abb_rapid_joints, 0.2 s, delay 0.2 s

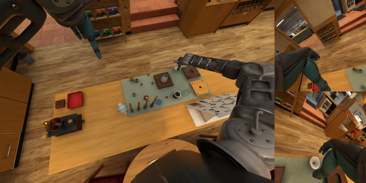R joints 55 76 -88 76 44 -42 75, 492 -662 77, -7 -5 -100, 69 -72 -1, 66, tips 15 6 124, 24 87 125, 6 87 125, -10 40 66. L joints 110 14 -78 89 73 -98 72, 531 -39 564, 0 0 -100, -100 0 0, 96, tips 15 12 123, 21 -106 124, 4 -106 125, -13 -107 122. Torso joints 496. Head -31 67. Camera 210 -30 796, 33 -20 -92, -52 -86 0
T_ROB_R: MoveAbsJ [55.1,75.8,-88.4,75.9,44.3,-42.4,75.2], vmax, fine, tool0;
T_ROB_R: g_MoveTo 65.8;
T_ROB_R: Set_thumb [14.8,6.4,124.4];
T_ROB_R: Set_index [23.9,86.9,125.5];
T_ROB_R: Set_middle [5.8,87.4,125.3];
T_ROB_R: Set_ring [-10.1,39.9,65.8];
T_ROB_L: MoveAbsJ [110.1,14.3,-77.6,89.1,73.4,-97.6,71.9], vmax, fine, tool0;
T_ROB_L: g_MoveTo 96.0;
T_ROB_L: Set_thumb [15.1,12.0,123.1];
T_ROB_L: Set_index [21.1,-105.7,124.2];
T_ROB_L: Set_middle [4.0,-106.2,125.3];
T_ROB_L: Set_ring [-12.5,-106.9,121.6];
Set_torso [496.3];
Set_head [-31.0,67.1];

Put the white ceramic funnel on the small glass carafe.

T_ROB_R: MoveAbsJ [57.5,74.1,-93.1,71.6,45.4,-39.2,75.0], vmax, fine, tool0;
T_ROB_R: Set_thumb [14.8,6.6,124.4];
T_ROB_R: Set_index [23.8,87.1,125.5];
T_ROB_R: Set_middle [5.8,87.6,125.3];
T_ROB_R: Set_ring [-10.1,39.9,65.6];
